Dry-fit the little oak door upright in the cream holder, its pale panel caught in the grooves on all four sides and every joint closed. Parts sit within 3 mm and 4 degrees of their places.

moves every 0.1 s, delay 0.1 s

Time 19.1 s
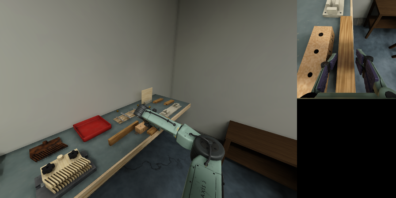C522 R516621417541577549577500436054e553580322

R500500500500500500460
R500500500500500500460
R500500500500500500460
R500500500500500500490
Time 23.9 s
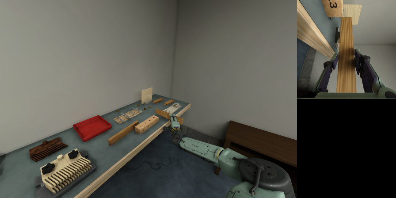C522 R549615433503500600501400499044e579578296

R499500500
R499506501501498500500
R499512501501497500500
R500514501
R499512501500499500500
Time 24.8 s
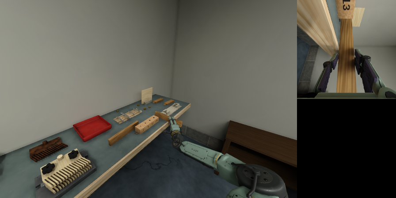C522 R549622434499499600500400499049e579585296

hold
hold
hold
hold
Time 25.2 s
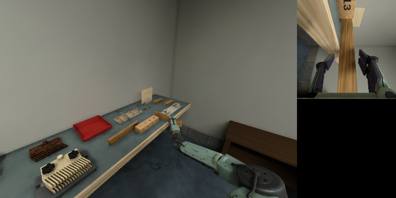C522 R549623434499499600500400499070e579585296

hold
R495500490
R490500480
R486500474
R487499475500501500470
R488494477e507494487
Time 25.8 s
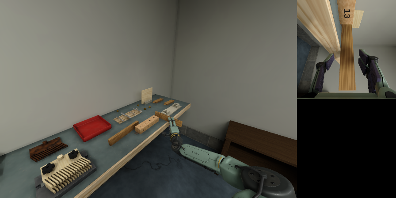C522 R545623428499499600500400499070e581583293

R492486481500500501500e506489487
R496476489
R501470497499500501500
R501467501
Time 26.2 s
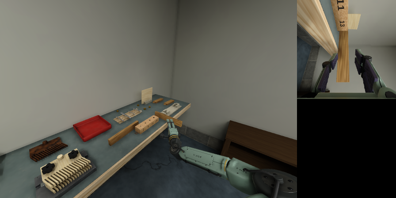C522 R542617420500499600501400499045e583578289

R500466501499500501500
R498467501499500502500
R497467500499500502500
R495468499499500501500
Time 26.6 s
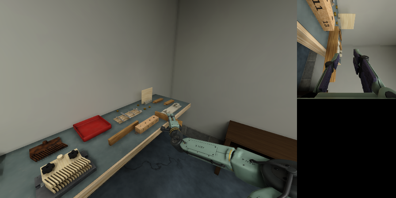C522 R542604420500501600503400501040e582566287

R494467499498500501500
R494466500498500502500e496479492
R495465501498499502500e497483491
R497472501498499502500e496484493
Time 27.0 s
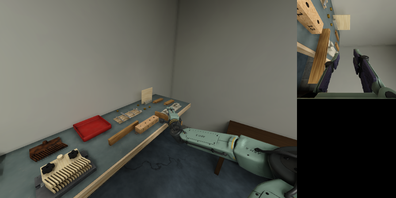C522 R539590420500503600505400503040e579555284

R498480501
R499490501
hold
hold
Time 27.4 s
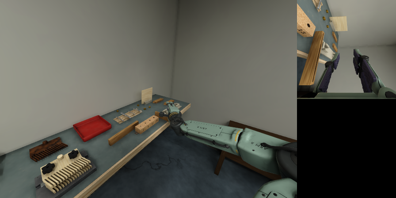C522 R538581420499505600507400505040e577549282

hold
B502499500
B508495500
B516490501
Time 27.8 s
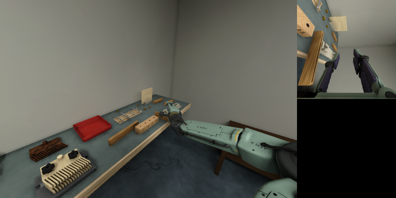C521 R538581420499505600507400505040e577549282

B524484501
B531478501
B538473501
B545469502
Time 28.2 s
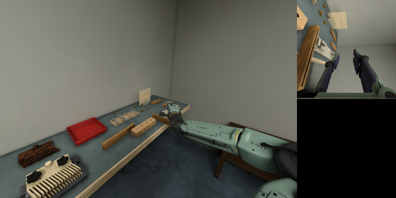C522 R538581420499505600507400505040e576549281

B550466502
B555462503
B557461502
B559459502
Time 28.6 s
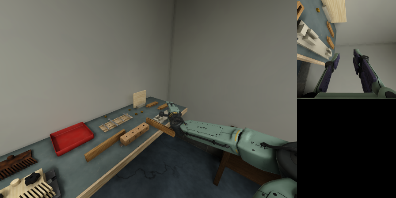C522 R538581420499505600507400505040e575549279

B560458502
B560459503
B557461503
B555462502
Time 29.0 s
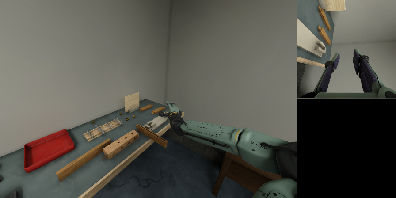C522 R538581420499505600507400505040e575549279

B551465502
B545469502
B538474502
B532478501
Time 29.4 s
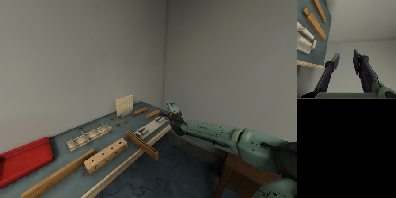C522 R538581420499505600507400505040e576549280

B525483501
B517488501
B508494500
hold
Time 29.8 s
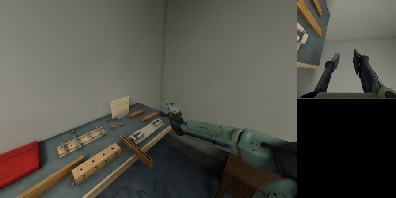C522 R538581420499505600507400505040e577549281

hold
hold
hold
hold
R490505490496500504500e502500495
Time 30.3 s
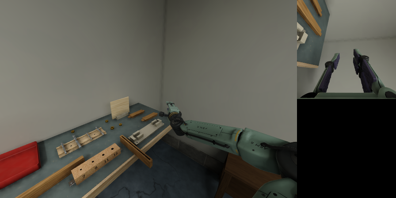C522 R538581420499505600507400505040e577549282

R480510479492500509500e502495490
R473513472489500512500e501493489
R472513472487500513500e502495490
R471514472486500515500e502496490
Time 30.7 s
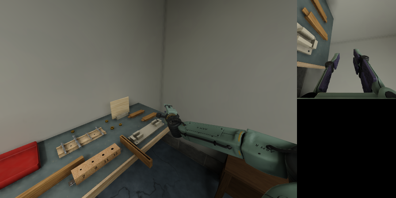C522 R532584413498514599517402514040e578548279

R473512473487500515500e501496491
R474511474487500514500e501496491
R475510475487499514500e502498492
R476509475487499515500e502498492
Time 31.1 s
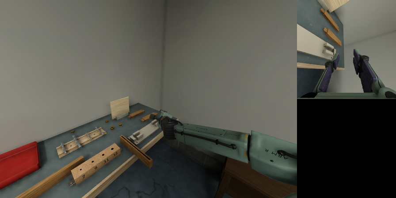C522 R520589402493531595536412532040e579547275

R476507475487499515500e503501493
R476506475487498514500e504503493
R477506475487498515500e506508493
R478505475487498515500e507511494
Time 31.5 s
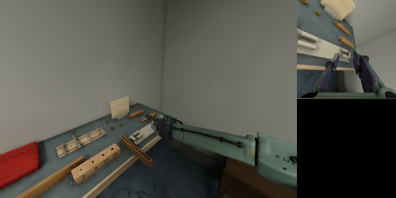C522 R510593391484546587552429547040e580548272

R478505474486498515500e506509494
R478504474487498514500e508516497
R478504475487498514500e510520498
R480505475487497514500e507517498
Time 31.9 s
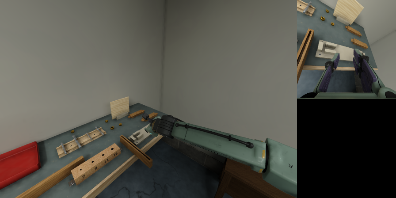C522 R503594382473556579563448558040e583552270

R480506475487497515500e506513496
R478508474487497515500
R478512475487496514500
R480517479488496512500
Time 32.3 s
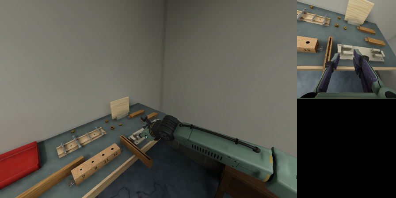C522 R493597370456562565569477569040e586559269

R481521482490497511500
R485519488493498507500e502513505
R490515493495499504500e501507504
R496507497e500503503
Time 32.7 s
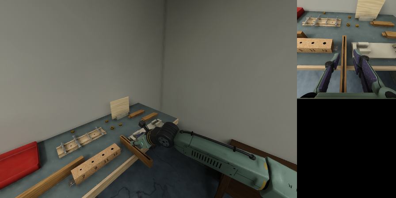C522 R485604362444563554568497573040e588567270

R499503499e501503501
Re500499500
hold
R500501500
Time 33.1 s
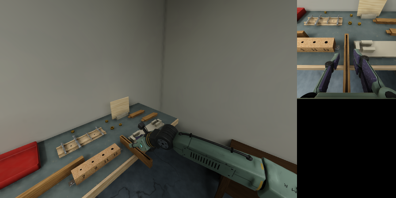C522 R484607361443563553568500574040e588568271

R498508502
R496517504500499501500
R495522505e499508509
R495521505
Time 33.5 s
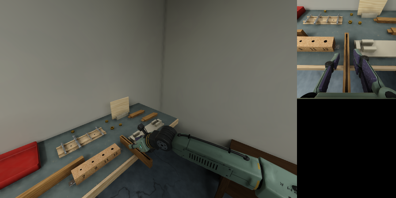C522 R483610362443563552567500574040e588570273

R496517504
R498513503
R499507501
hold
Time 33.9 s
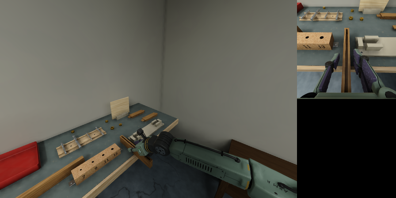C522 R482618364442563552567500574040e588573276

hold
R500500500500500500460
hold
hold
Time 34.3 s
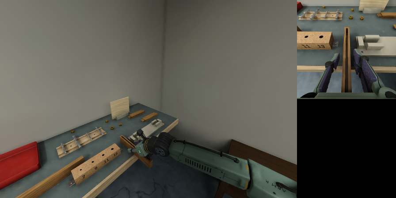C522 R481618364442563552567501574039e588573276

hold
hold
hold
hold
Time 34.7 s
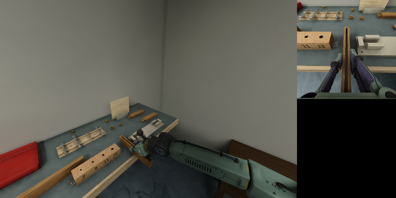C522 R481618364442563552567501574019e588573276

hold
hold
hold
R501484501500503499500
R502467503501506499500e495476497
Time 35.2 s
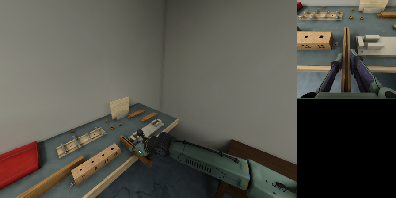C522 R481618364442563552567501574019e588573276

R503457507501511499500e492467498
R505459513500516500500e489463500
R508465519500520500500e488472507
R509475522501520500500e490489515
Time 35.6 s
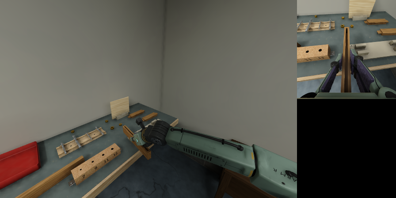C522 R483601368453563562580499561019e585560275

R510483525501520500500e492501522
R511488526501520500500e491507527
R511493526501520499500e488502527
R510495526501520499500e484495526
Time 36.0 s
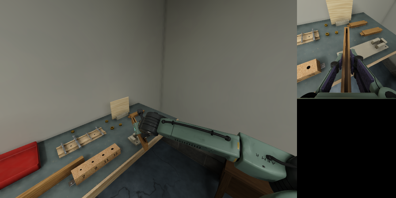C522 R487595378473563573593499535019e581558283

R510496526501520500500e483500529
R510497526501520500500e483504530
R509499525501520500500
R508499524501520500500e478501529
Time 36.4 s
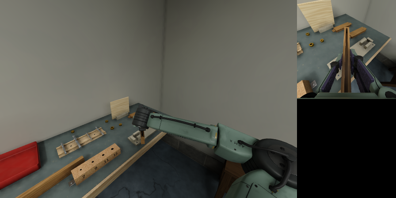C522 R491593389495562578600499508019e574559295

R508499523501520500500e478507531
R508501522500520500500e476504529
R508502521500520500500
R507503520500520500500
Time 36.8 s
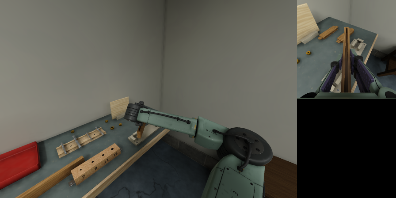C522 R495593398517562576598499479019e565560307

R507504519500520500500
R507507518500520500500
R506511515501519500500
R506516513501519500500
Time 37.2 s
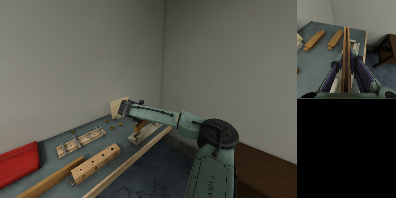C522 R498595406538562569588500452019e554559317

R505521510500517501500
R504524507500513501500e482504512
R503521503500508500500e489501506
R501515501
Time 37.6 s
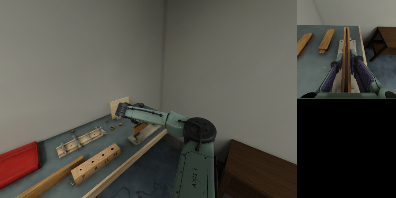C522 R500604410551563559575501434019e544562324

R500508500
hold
hold
hold
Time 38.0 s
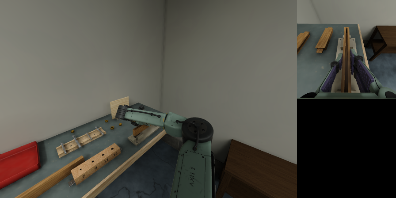C522 R500607410552563558574501433019e543562325

R499506500
R499511500
R500515499
R500515499
R500513500
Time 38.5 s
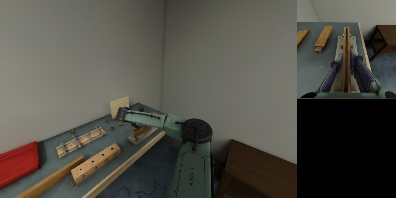C522 R500611410552562558574500433019e543564325

R500510500
hold
hold
R500501500
